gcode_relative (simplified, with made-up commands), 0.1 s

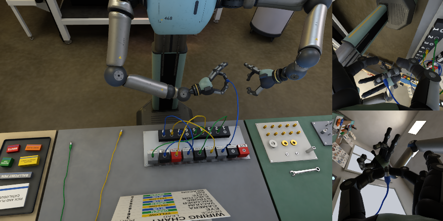R 309 243 312, -13 95 29, -63 -30 72, 6, tips 0 -14 128, 23 78 145, 0 9 130, -23 79 145. L 325 350 287, -40 -47 -79, 91 -14 -38, 32, tips 0 26 129, 23 -103 129, 0 -24 131, -23 -101 131. Base. Camera 975 -169 1049, -56 10 -83, 9 99 5

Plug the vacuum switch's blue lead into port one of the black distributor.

T1 G91 G1 X-2.0 Y4.6 Z-10.3 A1.0 B-3.6 C-0.2 S0.0
T2 G91 G1 X-2.9 Y-9.5 Z-6.3 A0.5 B0.4 C-2.0 S32.5
